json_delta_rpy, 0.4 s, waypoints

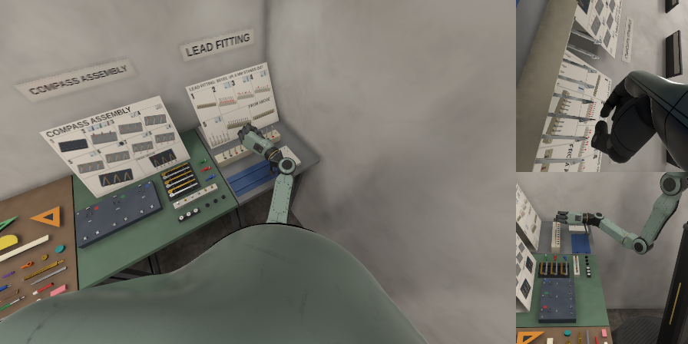R 708 208 930, 93 35 -13, -28 88 38, 0, tips 23 42 129, 24 71 131, 8 52 89, -13 49 79. Base. Head 14 56. Camera 99 18 1531, 54 14 -83, 25 -97 0

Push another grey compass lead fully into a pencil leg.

{"arm": {"position": {"x": 0.7, "y": 0.3, "z": -0.4}, "rotation": {"roll": -3.2, "pitch": 15.0, "yaw": 1.3}, "thumb": {"thumb_x": 0.0, "thumb_y": 6.4, "thumb_z": 0.0}, "index": {"index_x": 0.9, "index_y": -6.3, "index_z": 0.1}, "middle": {"middle_x": -0.8, "middle_y": -0.1, "middle_z": 0.4}, "ring": {"ring_x": 0.0, "ring_y": 0.0, "ring_z": 0.1}}, "base": {"forward": 0.3, "left": 0.0, "turn_left": 0.0}}
